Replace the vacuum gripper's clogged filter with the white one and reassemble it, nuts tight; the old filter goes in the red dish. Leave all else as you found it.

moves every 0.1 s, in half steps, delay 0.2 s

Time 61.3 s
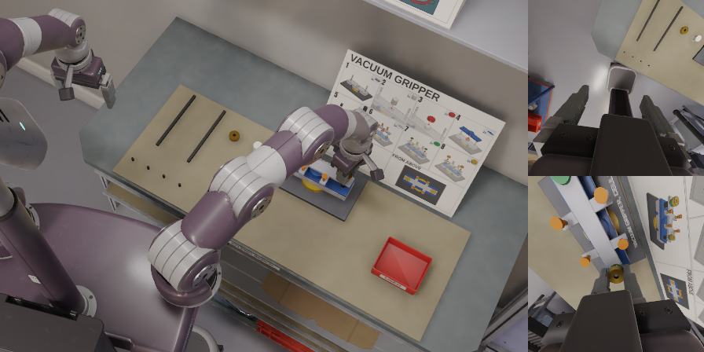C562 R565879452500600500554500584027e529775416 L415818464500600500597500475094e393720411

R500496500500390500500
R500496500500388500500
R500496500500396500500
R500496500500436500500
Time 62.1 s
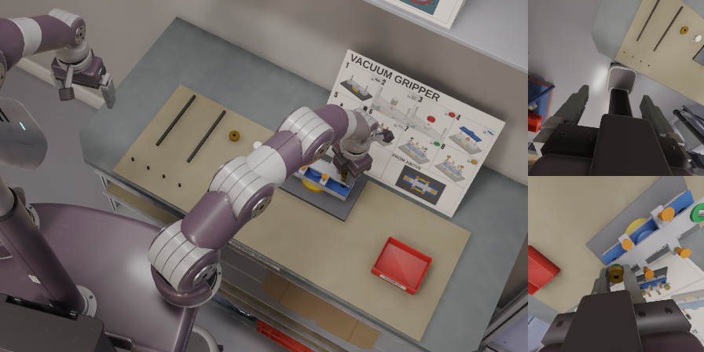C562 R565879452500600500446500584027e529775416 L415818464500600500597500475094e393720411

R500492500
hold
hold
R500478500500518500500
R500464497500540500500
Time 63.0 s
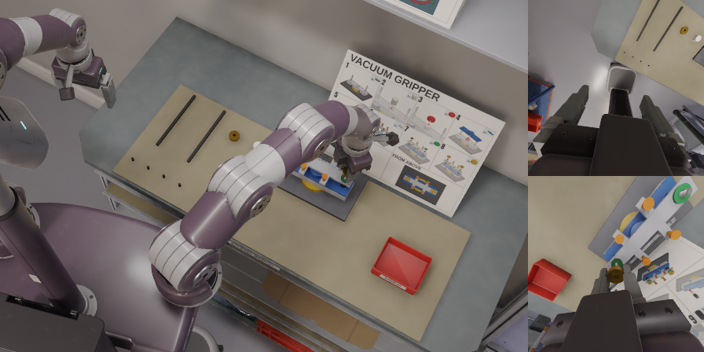C562 R565872448500600501493499600027e529767413 L415818464500600500597500475094e393720411

R499498408500590500500
R499510415497598500500
R498526429497602500500
R496542443499604502500
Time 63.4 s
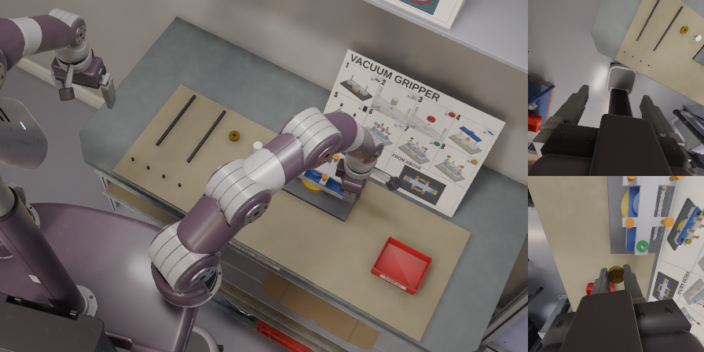C562 R566872429501600501560499580027e532760403 L415818464500600500597500475094e393720411

R497558459500604500500e529534495 Le500502500
R498570473498602499500
R496578486498598499500
R497580495501592498500
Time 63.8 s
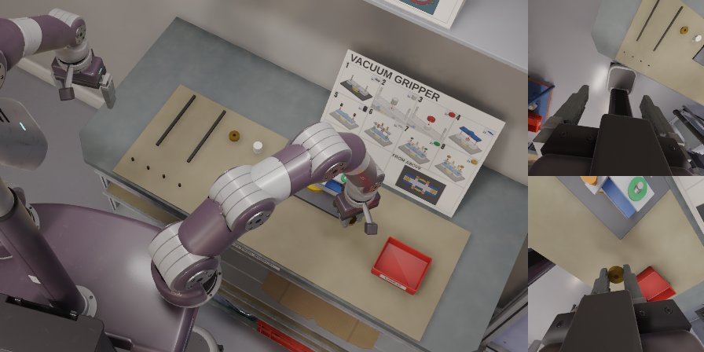C562 R566883420500600500598500522027e537767401 L415818464500600500597500475094e393720411

R497568498501576498500
R496552499501556498500
R497532500501532498500
R498514499
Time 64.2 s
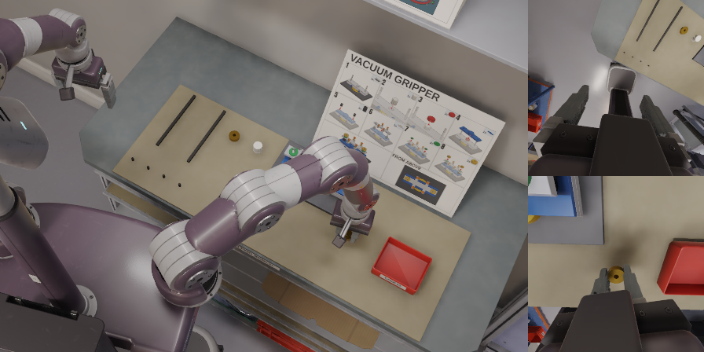C562 R566900419499600499591500459027e540781402 L416818464500600500597500475094e393720411

R498504499
R498500499
hold
hold
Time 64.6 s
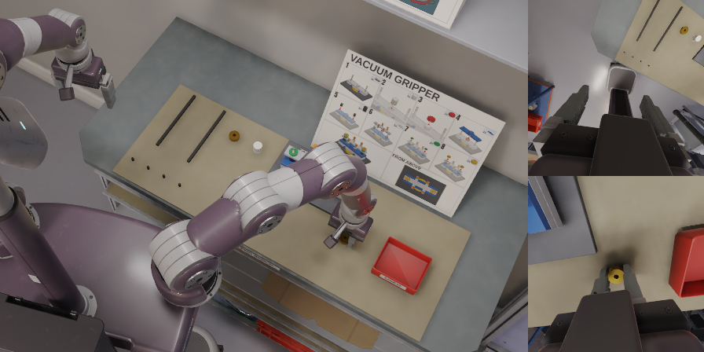C562 R566903419500600500587500451027e540784402 L415818464500600500597500475094e393720411

R498498499
hold
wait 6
R498498499500500500514
hold
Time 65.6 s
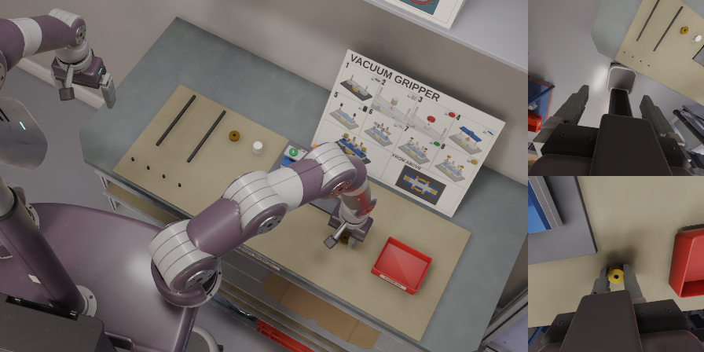C562 R566903419500600500587500451027e540783402 L415818464500600500597500475094e393720411

hold
hold
R497490498
R497464498
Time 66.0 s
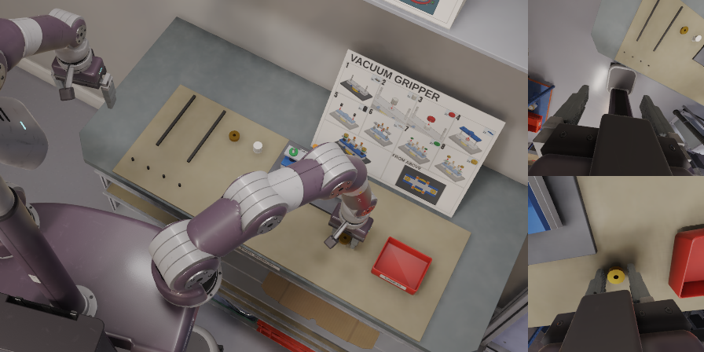C562 R566903419499600500587500451041e540784402 L415818464500600500597500475094e393720411

R497438500
R499416502
R498402506
R497402523
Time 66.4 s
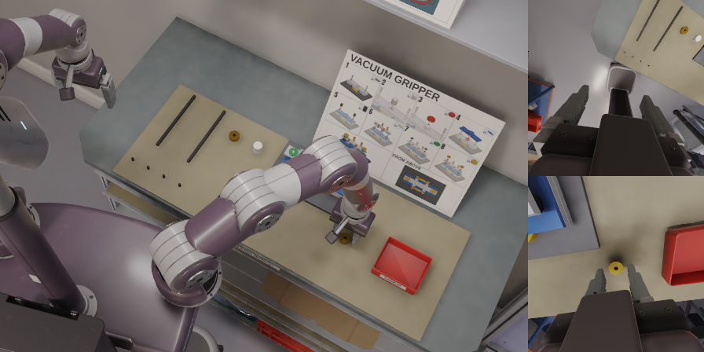C562 R566891419500600500587500451041e538772402 L415818464500600500597500475094e393720411

R496414543499500502493
R496440569
R496466592
R497488600500500500500
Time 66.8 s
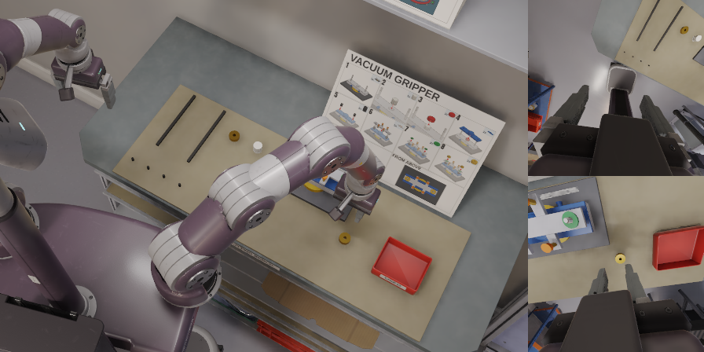C562 R565872432500600500587500451034e533760404 L415818464500600500597500475094e393720411

R497502594
R496514573
R494520549
R496512525
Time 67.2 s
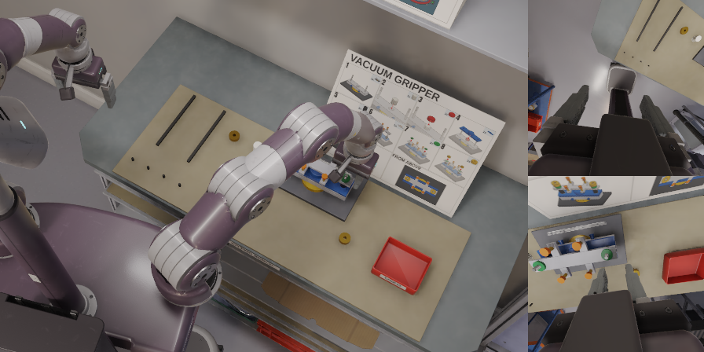C562 R565873449500600499587500451034e529768414 L415818464500600500597500475094e393720411

hold
hold
hold
hold
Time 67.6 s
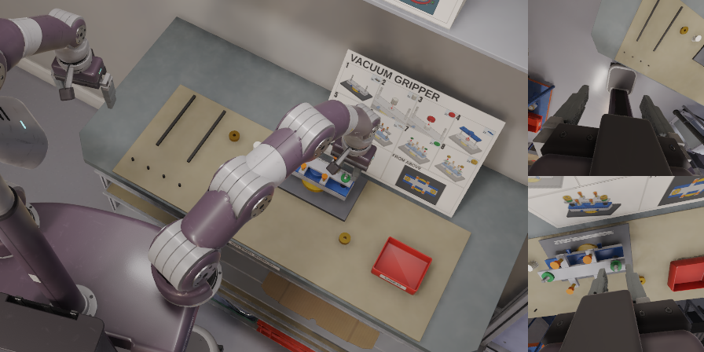C562 R565875452500600500587500451034e529771416 L415818464500600500597500475094e393720411

R498514499
R497526498
R498522499
R498514499
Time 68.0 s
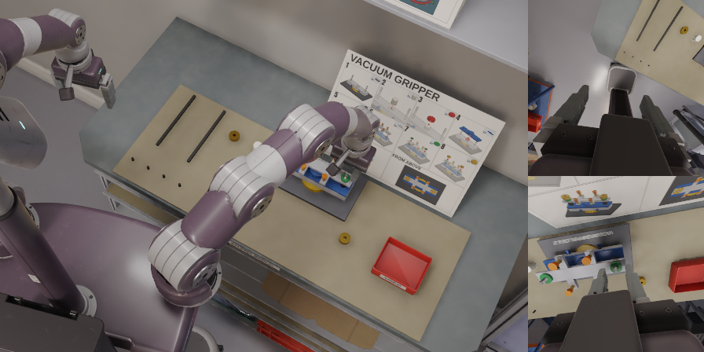C562 R565879452499600500587500451034e530774416 L415818464500600500597500475094e393720411

hold
R497500498
hold
hold
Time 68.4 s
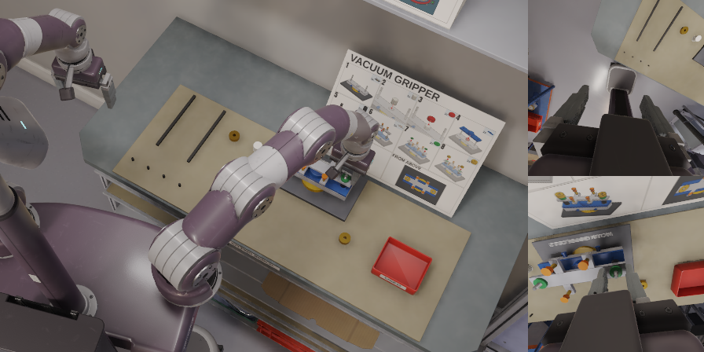C562 R565881452500600500587500451034e530775416 L415818464500600500597500475094e393720411

hold
R498500499
R498502499
R497502498
R497502498
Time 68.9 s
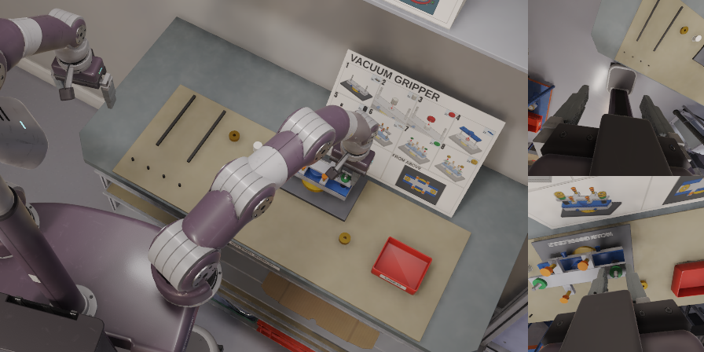C562 R565881452500600500587500451034e530776416 L415818464500600500597500475094e393720411

R497502500
R497502500
R498502499
R497504498
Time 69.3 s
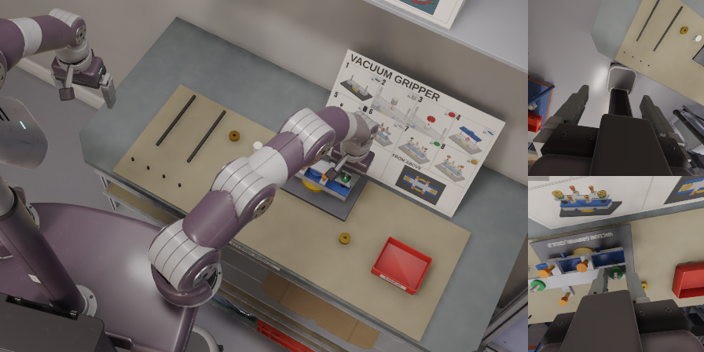C562 R565882452500600500587500451034e530777417 L415818464500600500597500475094e393720411

R497498498
hold
R498498499
hold
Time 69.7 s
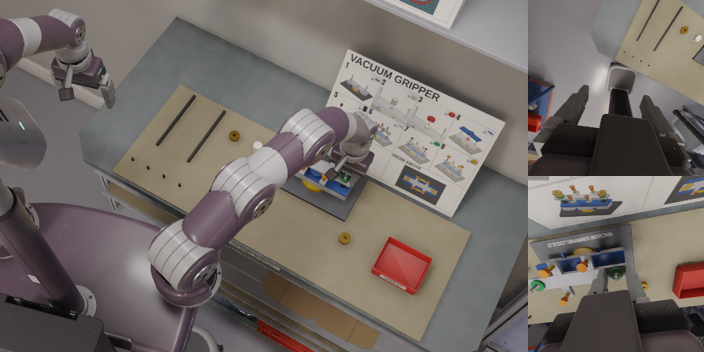C562 R565882452500600500587500451034e530777417 L415818464500600500597500475094e393720411

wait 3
R498496499
hold
hold
R497498498498500499484
hold
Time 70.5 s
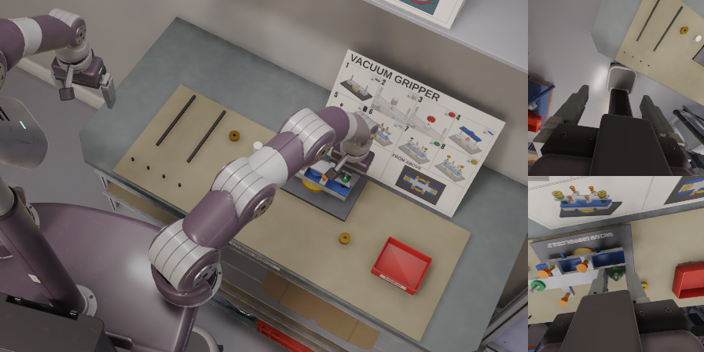C562 R565882452500600500587500451034e530777417 L415818464500600500597500475094e393720411

hold
hold
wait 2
R498468499
R499444492
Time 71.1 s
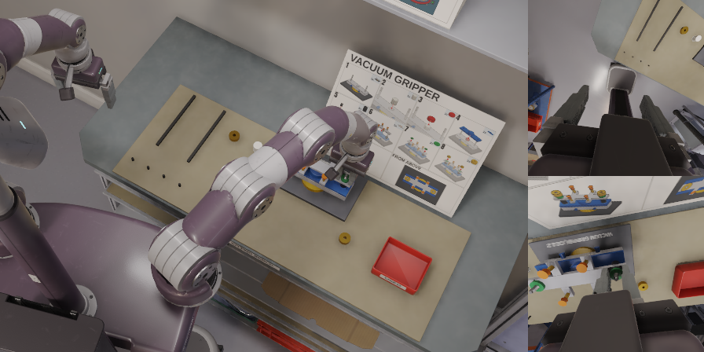C562 R565882452500600499587500451023e530777417 L415818464500600500597500475094e393720411

R501448460
R506464428500500500500
R508480407
R510490398
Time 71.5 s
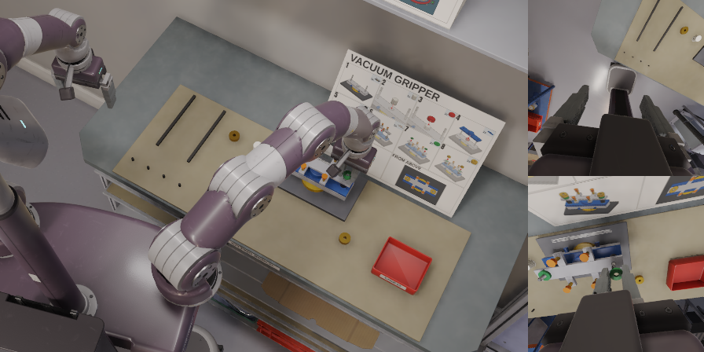C562 R566873447500600500587500451023e530765411 L415818464500600500597500475094e393720411

R511496396
R510498398
R508498397
R509498395500500500500
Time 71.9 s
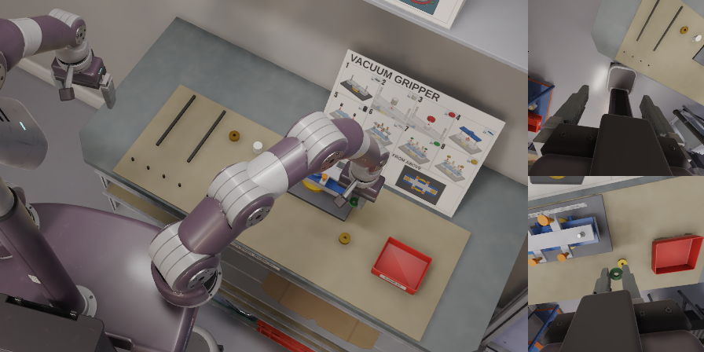C562 R569872422500600500587500451023e534758399 L416818464500600500597500475094e393720411

R509498395
R509502395
R508516399
R507534408
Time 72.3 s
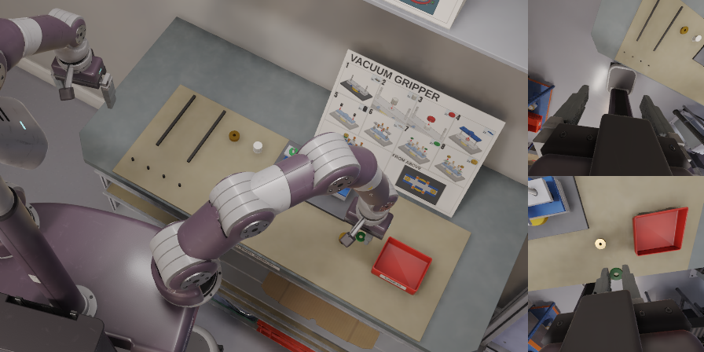C562 R571872399500600501587500451023e538755386 L415818464500600500597500475094e393720411

R505560430
R503582454
R501590476
R499588492
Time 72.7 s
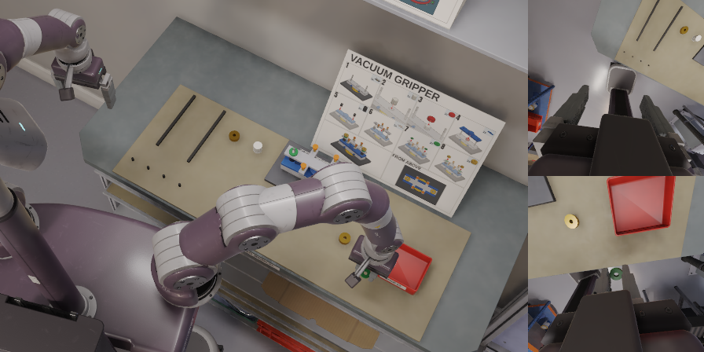C562 R573885384499600500587501451023e545765377 L415818464500600500597500475094e393720411

R497574498
R496556499
R496536499
R497518498
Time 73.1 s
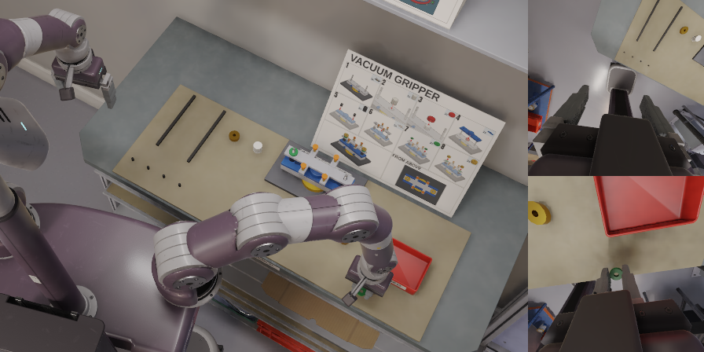C562 R573902383500600500587500451023e548780377 L416818464500600500597500475094e393720411

R497506498
hold
hold
R498500499500500500511
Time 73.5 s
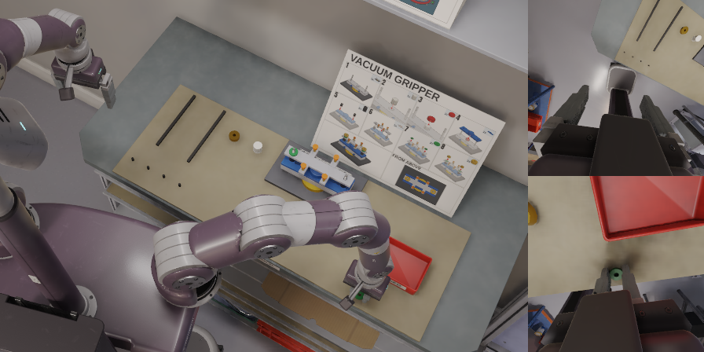C562 R573904383500600500587500451023e549782377 L415818464500600500597500475094e393720411

hold
hold
hold
R497496498
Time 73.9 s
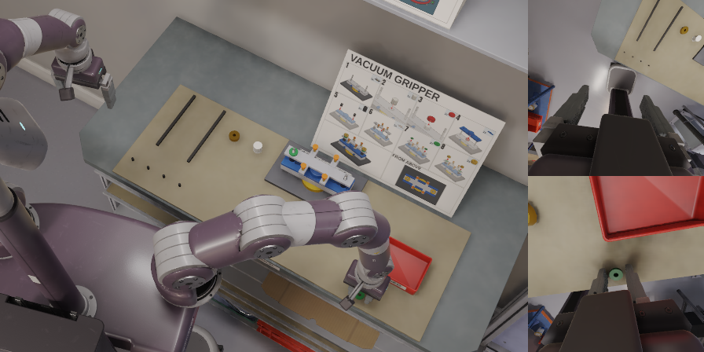C562 R574904383500600500587500451034e549782377 L415818464500600500597500475094e393720411

R497468498
R498434499
R496408502
R493396505
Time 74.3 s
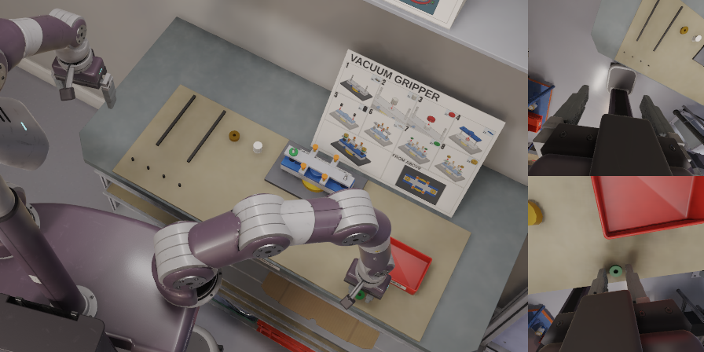C562 R574897383501600500587499451034e547775377 L416818464500600500597500475094e393720411

R487400523
R477412545
R466438572
R457466589
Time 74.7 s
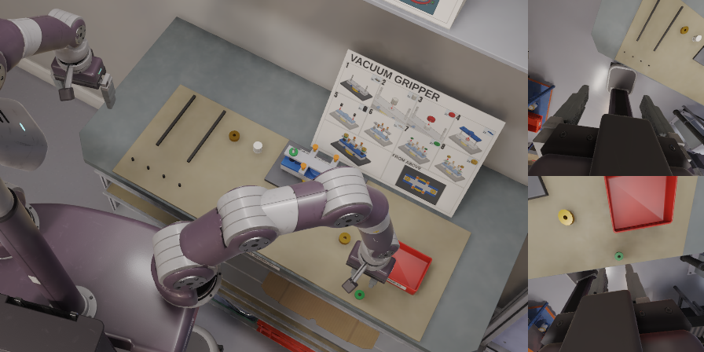C562 R570874390501600500587499451034e540757380 L415818464500600500597500475094e393720411

R452486595
R453496598
R450498598
R450498598
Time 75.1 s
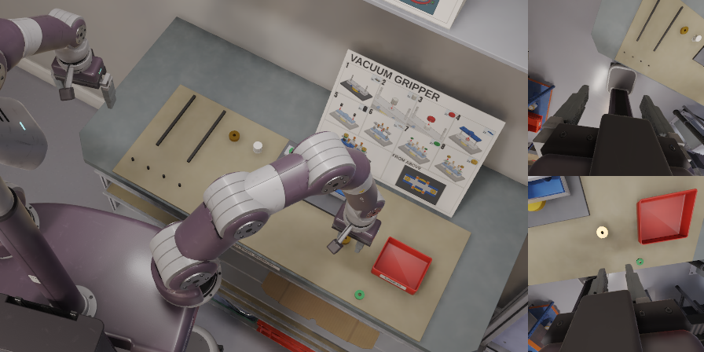C562 R560872411501600499587499451034e533753393 L416818464500600500597500475094e393720411

R450498598
R450498598
R452498599
R452496599
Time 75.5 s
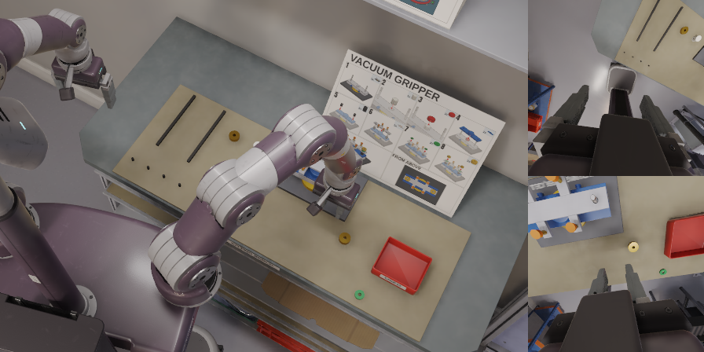C562 R550872433501600499587499451034e525755407 L415818464500600500597500475094e393720411

R450498598
R452498599
R452500599
R453504595
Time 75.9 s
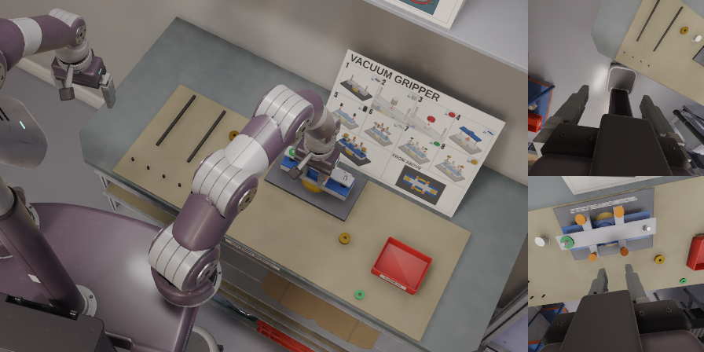C562 R541872452500600499587499451034e516759419 L415818464500600500597500475094e393720411

R462514577
R473520553
R484514526
hold
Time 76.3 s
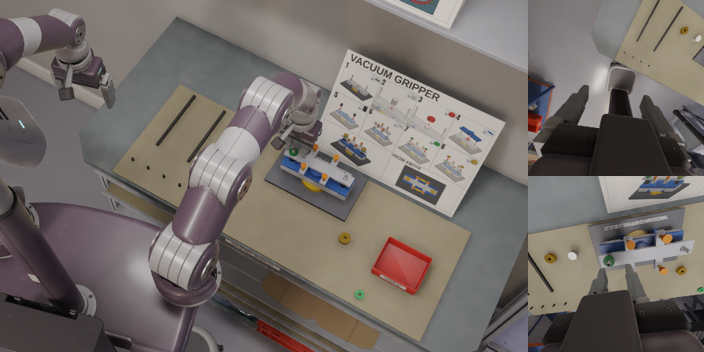C562 R533875469500600499587500451034e510767427 L415818464500600500597500475094e393720411

hold
R498498499
hold
hold
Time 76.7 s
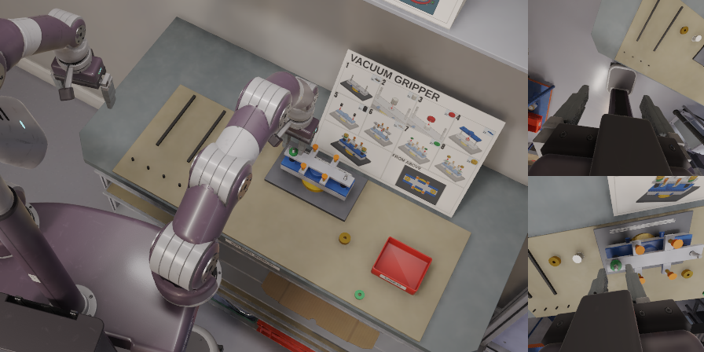C562 R532876470500600500587500451034e510768428 L415818464500600500597500475094e393720411

hold
hold
R500516497
R500534497
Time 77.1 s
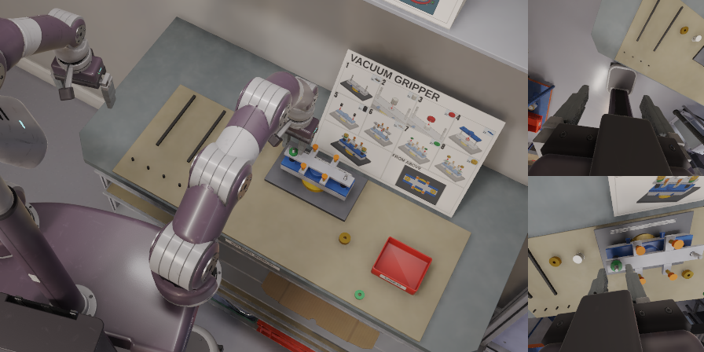C562 R532876471500600500587500451034e510768428 L415818464500600500597500475094e393720411

R498530499
R498516499
hold
hold
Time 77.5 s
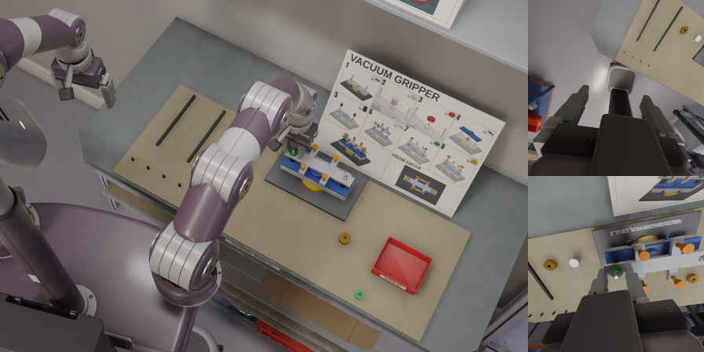C562 R532882471500600500587500451034e511773429 L415818464500600500597500475094e393720411

hold
hold
R498498499500500500484
hold
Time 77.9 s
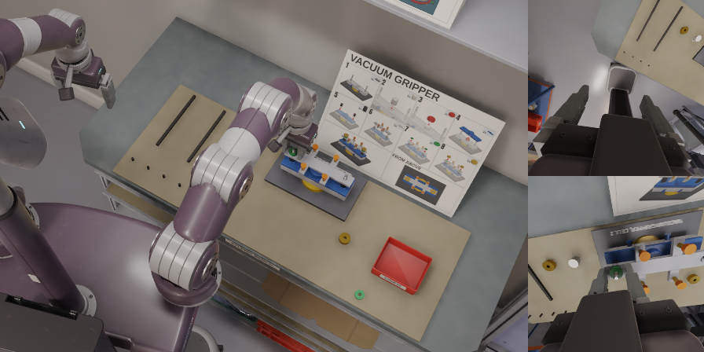C562 R532882470500600500587500451034e511773429 L415818464500600500597500475094e393720411

hold
hold
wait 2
R498470499
R493444499
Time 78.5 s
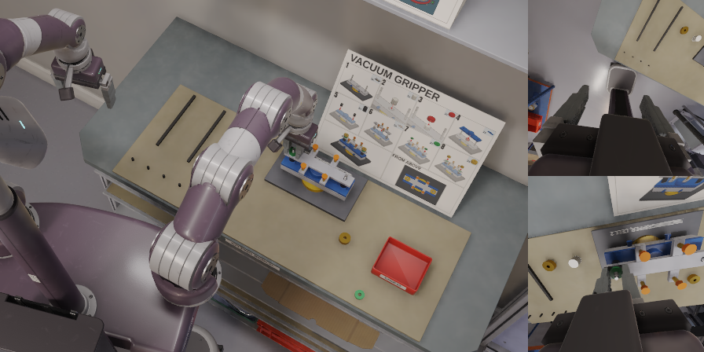C562 R532881470500600500587500451023e511773429 L415818464500600500597500475094e393720411

R459448503
R423466507
R403482510
R396494512
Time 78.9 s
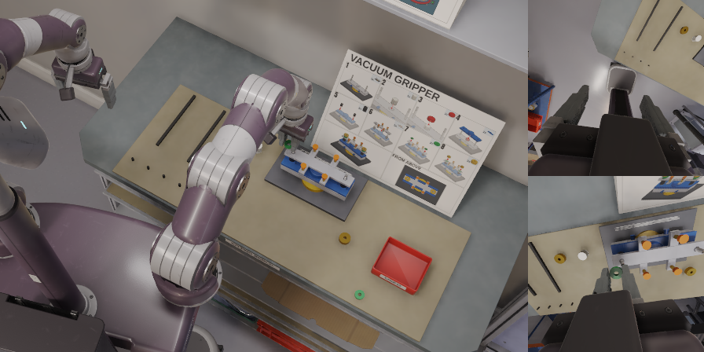C562 R524872472500600500587500451023e505764429 L415818464500600500597500475094e393720411

R396512512
R402530511500500500500
R423558507
R446582503
